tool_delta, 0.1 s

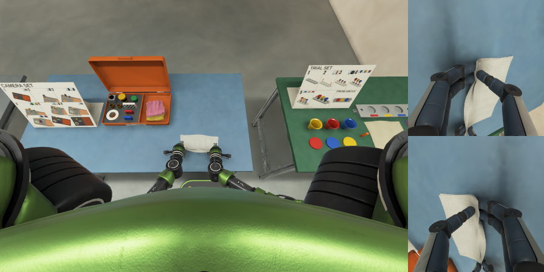R 65 929 260, 3 92 38, -6 38 -92, 2, tips 0 -10 144, 12 9 145, -12 9 145. L -133 929 274, 3 92 38, 2 -38 92, 1, tips 0 9 144, 12 -9 146, -12 -9 146. Base. Head 0 69. Camera 953, 0 93 36, 100 0 0

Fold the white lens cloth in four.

R500503498490500500517t500490502i500509501m500509501 L499498499510501500517t500510501i500491501m500490501 B500500500 E500499
